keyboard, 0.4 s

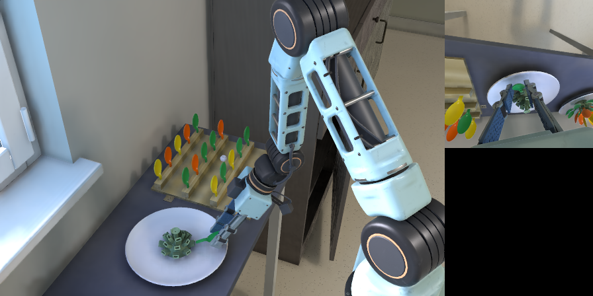R -13 918 828, -49 87 0, 1 0 -100, 30. Base. Camera 968, 0 62 78, 100 0 0

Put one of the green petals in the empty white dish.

> a7 f3 x1
